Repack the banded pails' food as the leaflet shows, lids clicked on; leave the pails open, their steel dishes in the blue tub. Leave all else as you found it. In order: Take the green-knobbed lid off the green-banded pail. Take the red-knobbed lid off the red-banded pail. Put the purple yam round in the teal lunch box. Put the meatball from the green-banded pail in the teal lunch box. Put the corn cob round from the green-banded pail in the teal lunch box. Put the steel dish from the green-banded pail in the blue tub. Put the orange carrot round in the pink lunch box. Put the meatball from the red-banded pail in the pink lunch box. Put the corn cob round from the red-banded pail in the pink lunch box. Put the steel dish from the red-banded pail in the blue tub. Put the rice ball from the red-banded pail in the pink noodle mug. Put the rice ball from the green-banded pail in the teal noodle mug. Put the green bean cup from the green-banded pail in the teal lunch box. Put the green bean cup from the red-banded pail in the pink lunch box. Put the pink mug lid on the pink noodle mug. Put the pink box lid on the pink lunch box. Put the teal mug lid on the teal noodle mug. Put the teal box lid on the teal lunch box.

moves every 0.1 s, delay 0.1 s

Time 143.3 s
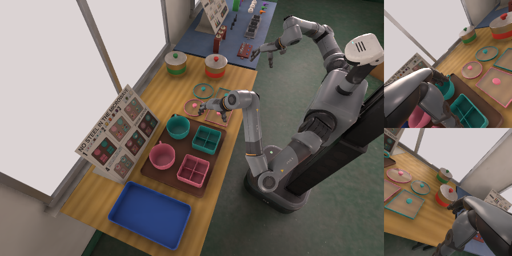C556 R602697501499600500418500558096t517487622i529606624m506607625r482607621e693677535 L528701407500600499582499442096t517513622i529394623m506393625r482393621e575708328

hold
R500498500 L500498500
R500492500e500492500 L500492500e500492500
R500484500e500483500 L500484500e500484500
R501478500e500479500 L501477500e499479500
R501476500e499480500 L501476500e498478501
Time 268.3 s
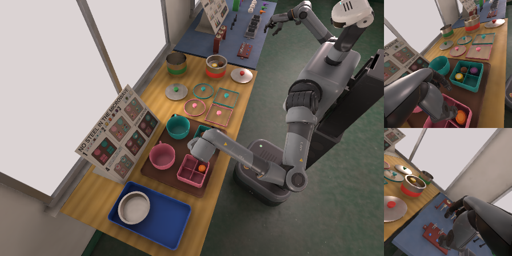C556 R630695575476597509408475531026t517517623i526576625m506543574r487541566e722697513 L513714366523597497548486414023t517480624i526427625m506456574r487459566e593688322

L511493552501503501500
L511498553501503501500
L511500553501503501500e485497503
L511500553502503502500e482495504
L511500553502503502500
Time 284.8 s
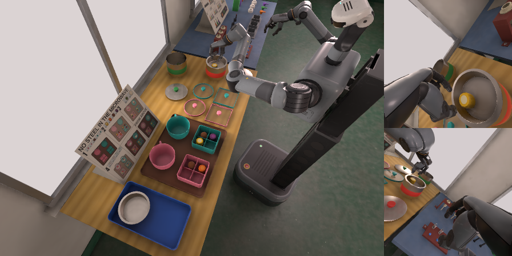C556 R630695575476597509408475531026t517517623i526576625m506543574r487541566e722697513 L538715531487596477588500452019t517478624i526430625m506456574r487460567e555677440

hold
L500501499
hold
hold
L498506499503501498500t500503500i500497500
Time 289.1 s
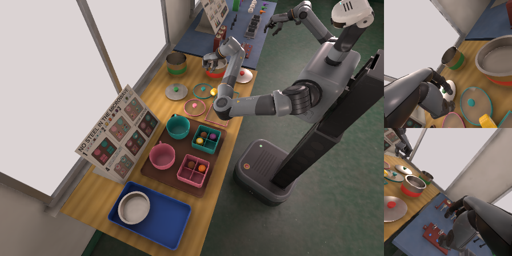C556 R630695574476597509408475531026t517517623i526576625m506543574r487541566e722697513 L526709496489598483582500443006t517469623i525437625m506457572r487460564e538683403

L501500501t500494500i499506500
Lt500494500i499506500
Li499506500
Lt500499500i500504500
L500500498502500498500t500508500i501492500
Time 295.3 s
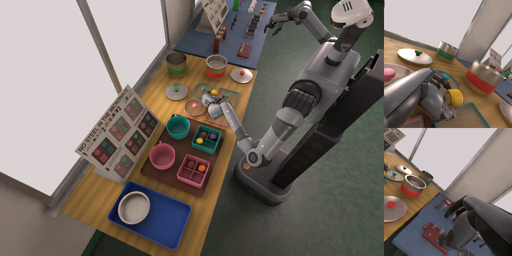C556 R630695575476597509408475531026t517517623i526576625m506543574r487541566e722697513 L535748484547547575585500447022t516481623i526429625m506456568r487460560e578717357

L500467499
L500456497500500501500m500500497r500499498
L497450492499500502500
L495449485497501503500
L492453476495502505500
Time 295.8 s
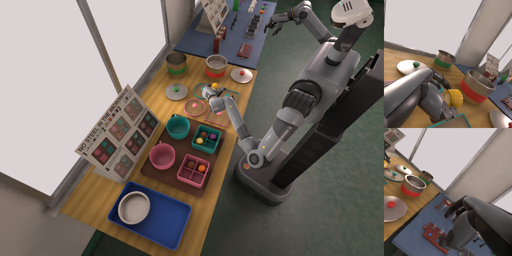C556 R630695575476597509408475531026t517517623i526576625m506543574r487541566e722697513 L534729482545549575585501448022t516481623i526429625m506456564r487458557e577716355

L489459466493503508500
L487469458492504509500
L485479454491504510500
L484488451490505511500
L484494450489505512500
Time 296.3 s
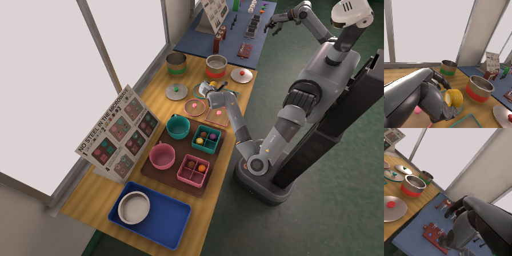C556 R630695575476597509408475531026t517517623i526576625m506543574r487541566e722697513 L528710462540565564582505443022t516481623i526429625m506456564r486458556e571699339

L483497449489504512500
L483498449489504512500
L483499449489505511500
L483500448489505511500
L483500448489504512500
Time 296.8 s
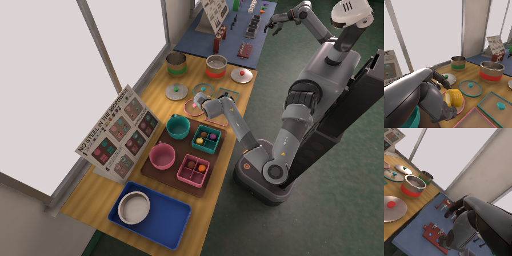C556 R630695575476597509408475531026t517517623i526576625m506543574r487541566e722697513 L519709434528584546575510435022t516481623i526429625m506456564r486458556e578684325

L483500448488504512500
L483500448488504512500t504487498m500499500r500499500
L484500448489504512500
L484500448489504511500
L483501448489504511500
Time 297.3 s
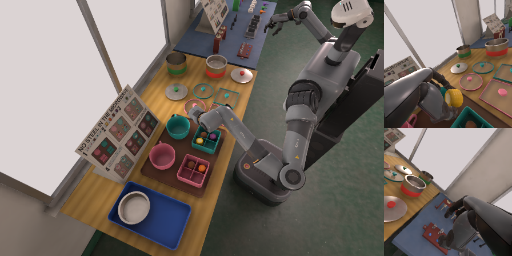C556 R630695575476597509408475531026t517517623i526576625m506543574r487541566e722697513 L510709405510596525567512427023t517481624i526429625m506455563r486457556e589681320

L483501447489504512500
L484501448488504512500e514495495
L484501448488504512500e512494496
L484500448489504511500e511497497
L485503449489503511500
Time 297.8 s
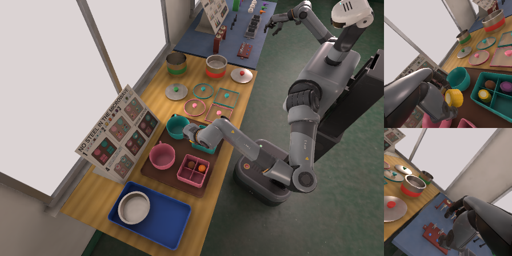C556 R630695575476597509408475531026t517517623i526576625m506543574r487541566e722697513 L500709376489599504558510419023t517481624i526429625m506455563r486457556e597680317

L485509450489503511500
L487517458490503510500
L491527469493502508500
L494531482496501505500
L498529493498501502500
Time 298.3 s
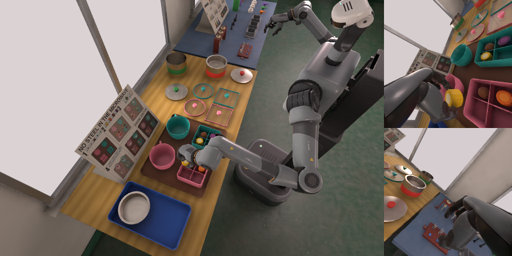C556 R630695575476597509408475531026t517517623i526576625m506543574r487541566e722697513 L492716351471595489552506414023t517481624i526429625m506455563r486457556e603682317

L500521499
L500511500
L500504500
hold
hold
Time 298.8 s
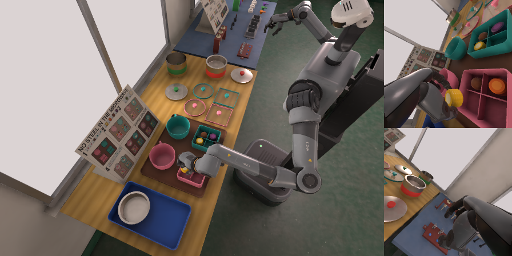C556 R630695575476597509408475531026t517517623i526576625m506543574r487541566e722697513 L492726349469594487551505414023t517481624i526429625m506455563r486457556e604685319

Lt501487498
hold
L500505500
L501514500e500500500
L501520501
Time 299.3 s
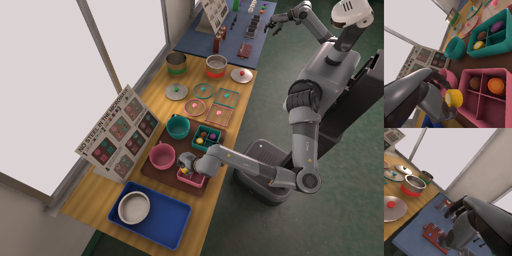C556 R630695575476597509408475531026t517517623i526576625m506543574r487541566e722697513 L492728349469594487551505414023t516481623i526429625m506455563r486457556e604685319

L500523501
L500522500
L500520500
L500517500
L500513500
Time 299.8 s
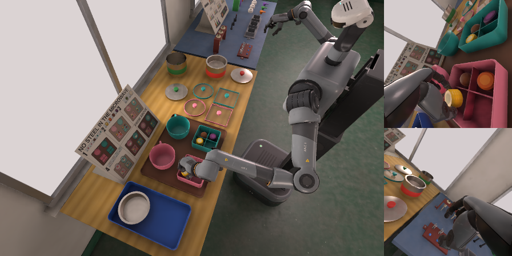C556 R630695575476597509408475531026t517517623i526576625m506543574r487541566e722697513 L492739349469594487551505414023t516481624i526429625m506455563r486457556e604688320

L500508500
L500503500
hold
hold
Lt503490499i499509498
Lt501497500i500503500
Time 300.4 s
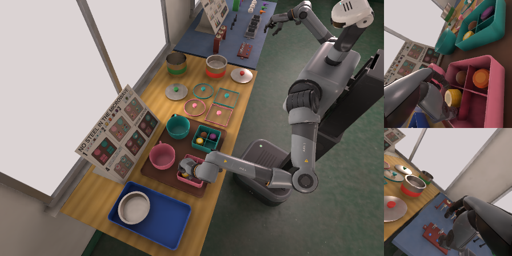C556 R630695575476597509408475531026t517517623i526576625m506543574r487541566e722697513 L492742349469594487551505414023t516481624i526429625m506455563r486457556e604690321

Lt500501500i500499500
Li500499500
Lt500502500i500498500
hold
Lt500501500
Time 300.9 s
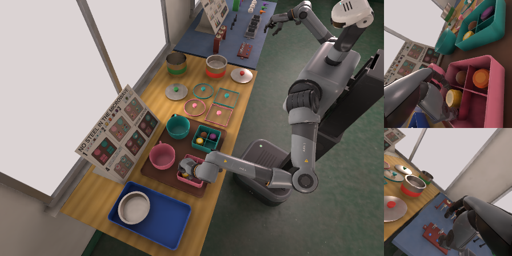C556 R630695575476597509408475531026t517517623i526576625m506543574r487541566e722697513 L492742349469594487551505414026t516483624i526426625m506455563r486457556e604690321

Lt500499500i500499500m500501504r500502504
L500499500t500499500m500501505
Lm500500506r500502506
L500497500t501500500m500500506r500501505
L500488500t501500500m500500505r500501505
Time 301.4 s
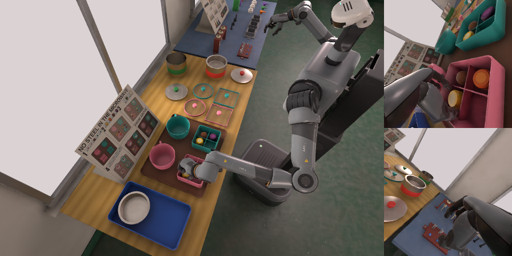C556 R630695575476597509408475531026t517517623i526576625m506543574r487541566e722697513 L492742349469594487551505414026t516483624i526425625m506456569r487459562e604690321

L500476500m500500504r500500504
L501463501
L502455505500500499500m500500502
L503453514
L504455523500500499500
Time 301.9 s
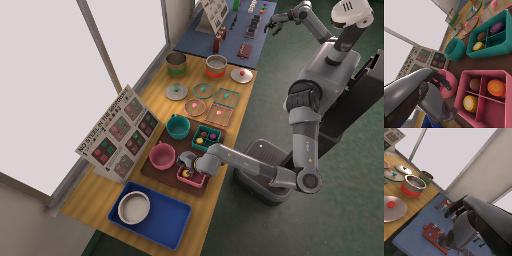C556 R630695575476597509408475531026t517517623i526576625m506543574r487541566e722697513 L492724351469594487551505414026t517483624i526425625m506456575r487459566e604685318

L507465535501501498500
L509477544501501497500e489490498
L510487549501501497500e486491499
L510495552501501497500e483495501
L510499552501501498500e481496502
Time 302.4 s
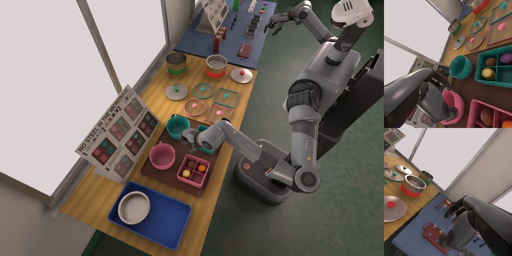C556 R630695575476597509408475531026t517517623i526576625m506543574r487541566e722697513 L497710373473596488550503413026t517483624i526425625m506456575r487459566e599679317

L511499552502501498500
L511499552502501498500
L511499552501502498500
L512500553501502497500
L512500552502501497500
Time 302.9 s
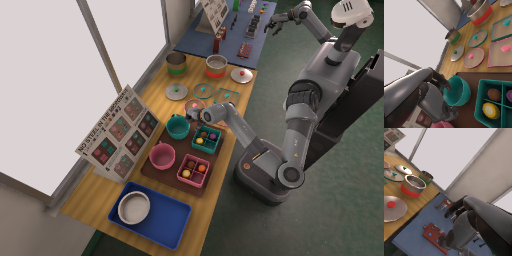C556 R630695575476597509408475531026t517517623i526576625m506543574r487541566e722697513 L503710402477597490548503412026t517483624i526425625m506456575r487459566e585677319

L513499552502501498500
L513499552502501498500
L513499553502502497500
L514499553
L513499551501501498500
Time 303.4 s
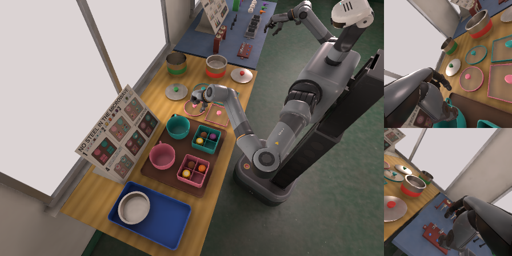C556 R630695575476597509408475531026t517517623i526576625m506543574r487541566e722697513 L510710431482598492547502412026t517483624i526425625m506456575r487459566e565669328

L513499549502501497500
L514499550502501497500
L515500552502502497500
L515499553502502497500
L515499553
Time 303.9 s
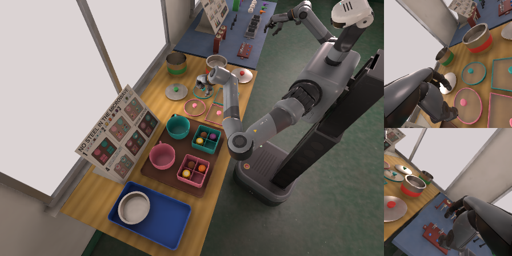C556 R630695575476597509408475531026t517517623i526576625m506543574r487541566e722697513 L518710459487599494545501411026t517483624i526425625m506456575r487459566e546674348

L516499552501501498500
L516499551502502497500
L516500551
L516500551501501498500
L516499551501501497500
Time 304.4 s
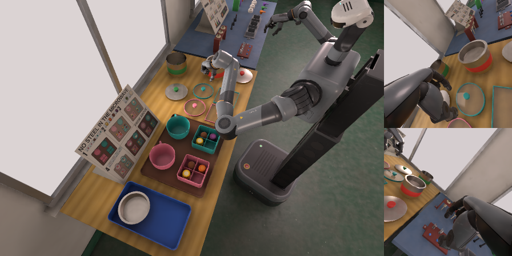C556 R630695575476597509408475531026t517517623i526576625m506543574r487541566e722697513 L526710488491600496544500410026t517483624i526425625m506456575r487459566e538684377

L516499551502501497500
L516499550502501498500
L515500550502501498500
L515500550502501498500
L515499550502501498500
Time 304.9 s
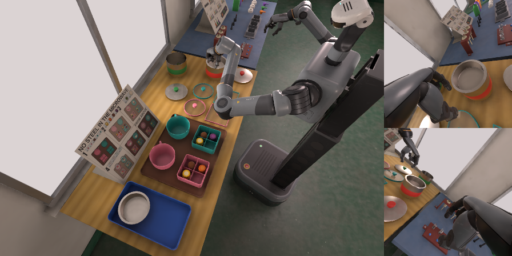C556 R630695575476597509408475531026t517517623i526576625m506543574r487541566e722697513 L535710516497600498542499409026t517483624i526425625m506456575r487459566e539685405

L513501546502501498500
L511503540502501498500
L507510527
L503516514501500499500
L500514505e503502502
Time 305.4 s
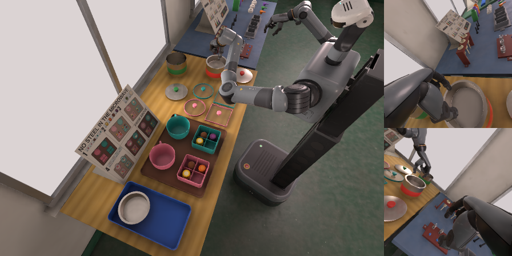C556 R630695575476597509408475531026t517517623i526576625m506543574r487541566e722697513 L542713537500600499540499409026t517483624i526425625m506456575r487459566e546682426

L499508501
hold
hold
L500500500
hold
L500501500t500501500i500498500
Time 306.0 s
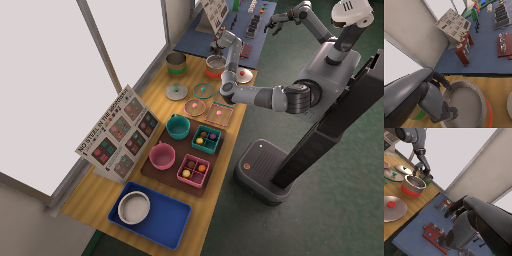C556 R630695575476597509408475531026t517517623i526576625m506543574r487541566e722697513 L541716538500600499541499409026t517483624i526425625m506456575r487459566e547683427

L500510500t500507500i501493500
L499521499501500500500t500512500i501488500
L499526499t500516500i502484500
L500526500
L500521500
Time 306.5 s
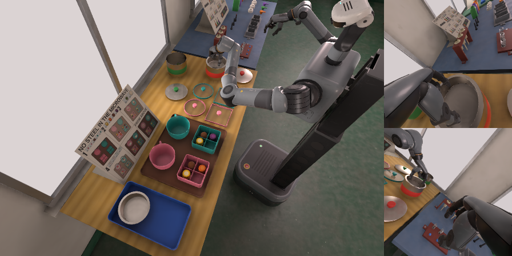C556 R630695575476597509408475531026t517517623i526576625m506543574r487541566e722697513 L541723538500600500541500409043t517494624i527413626m506456575r487459566e549686426

L500516500
L500508500t500501500
hold
hold
hold
Lt498512498i500497500
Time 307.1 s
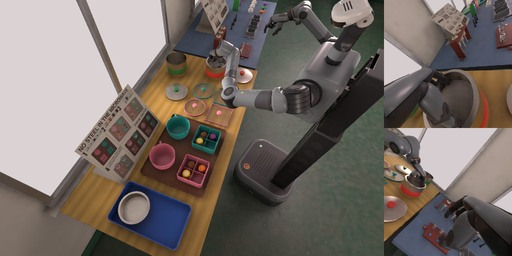C556 R630695575476597509408475531026t517517623i526576625m506543574r487541566e722697513 L541731538500600500540500409053t517501624i528407625m506456575r487459566e550689425

Li501493499
Lt499513497
Lt498516494i501489498
Lt498520492i501486497
Lt498523490
Lt498524490
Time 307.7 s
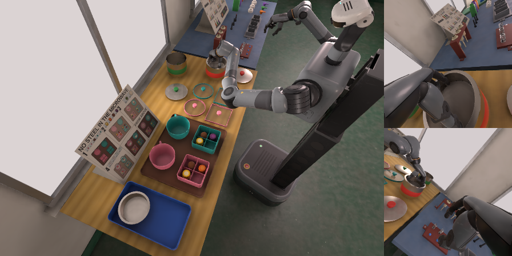C556 R630695575476597509408475531026t517517623i526576625m506543574r487541566e722697513 L541730538500600501541500409058t515506623i528407626m506456575r487459566e550689425

Lt498523490i501486497
Lt498522490i501486497
hold
hold
hold
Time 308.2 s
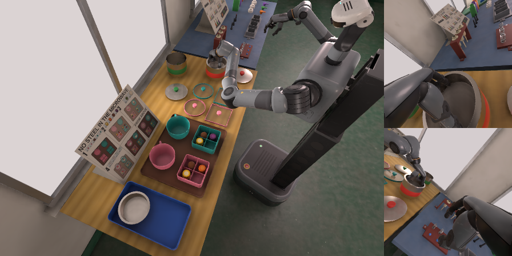C556 R630695575476597509408475531026t517517623i526576625m506543574r487541566e722697513 L541730538500600501541501409060t515509623i527410628m506456575r487459566e550689425

hold
L500486499
L500470498
L499456495500499500500e489482500
L496452487500497500500
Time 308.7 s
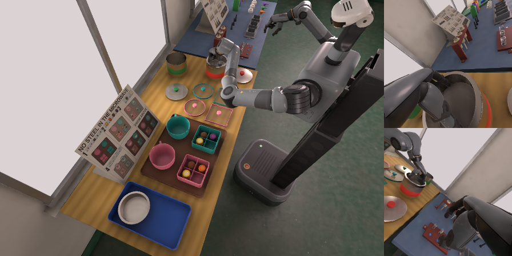C556 R630695575476597509408475531026t517517623i526576625m506543574r487541566e722697513 L541726538500600501541501409060t515510622i527411628m506456575r487459566e549687425

L490464470500492500500
L484482453499488500500
L481495445499487499500
L480499443500487499500
L481501443500486500500
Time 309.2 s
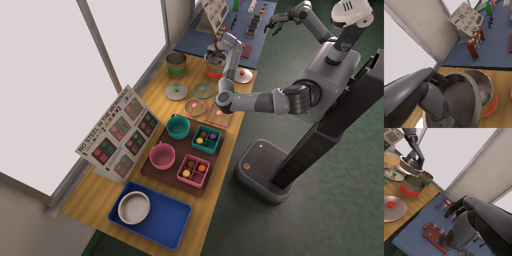C556 R630695575476597509408475531026t517517623i526576625m506543574r487541566e722697513 L535709519500600501555501416061t515511622i527411628m506456575r487459566e541686411

L481501444499486500500e495505453
L481501444499486500500e497502453
L481501443499486499500e501501453
L481502443499486499500e504500453
L480501443499486500500
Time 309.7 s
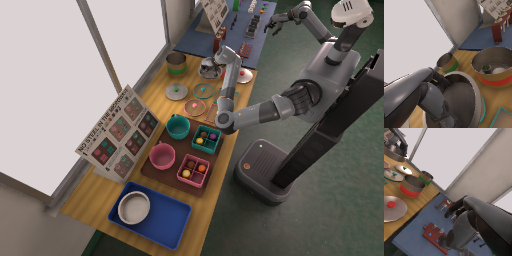C556 R630695575476597509408475531026t517517623i526576625m506543574r487541566e722697513 L525709488500600501575501434061t515511622i527411628m506456575r487459566e540689384

L480501443499486500500
L481501444499486500500
L482502443499485500500
L482501442499485500500
L482501443500486500500
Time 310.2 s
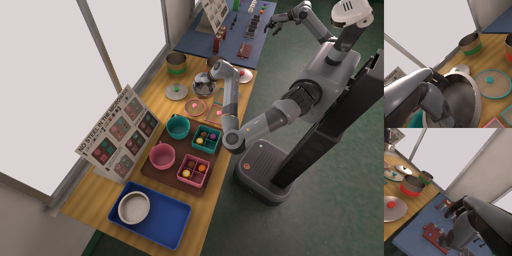C556 R630695575476597509408475531026t517517623i526576625m506543574r487541566e722697513 L515710457500600501590501456061t515511622i527411628m506456575r487459566e546687358

L482501443500486499500
L482501442499486499500
L482501443499486500500
L483501443499486500500
L483501442499485500500
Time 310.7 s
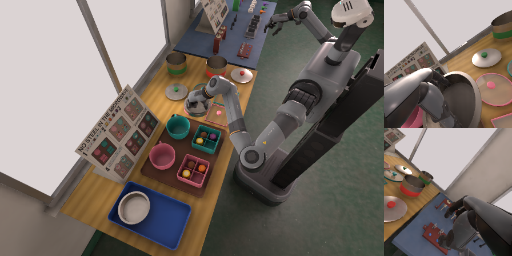C556 R630695575476597509408475531026t517517623i526576625m506543574r487541566e722697513 L505710426500600501598500481061t515511622i527411628m506456575r487459566e560682337

L483502442499485500500e530503479
L484502441499486500500e529504483
L484501441499486500500e527505486
L484501441499485500500
L484502441499485500500
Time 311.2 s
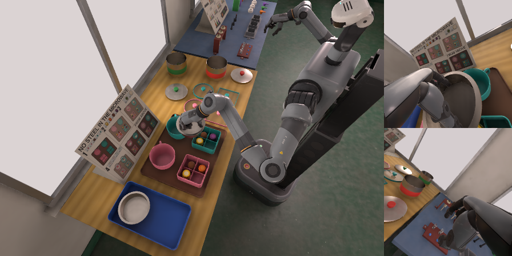C556 R630695575476597509408475531026t517517623i526576625m506543574r487541566e722697513 L496710394500600501600500507061t515511622i527411628m506456575r487459566e576684326

L485502441499486500500
L486501441499486500500
L486501442500486500500e513500495
L486501442500486500500e509498496
L486501442499486500500e505499498
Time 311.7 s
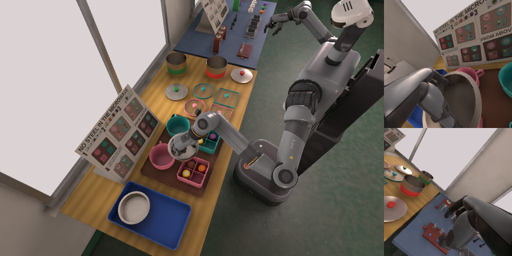C556 R630695575476597509408475531026t517517623i526576625m506543574r487541566e722697513 L488711362500600501594500534061t515511622i527411628m506456575r487459566e586687323

L486501442499486500500e502499499
L486501442499485501500e500498499
L487501443500485501500e497496499
L487501443500486500500
L486500443499486500500
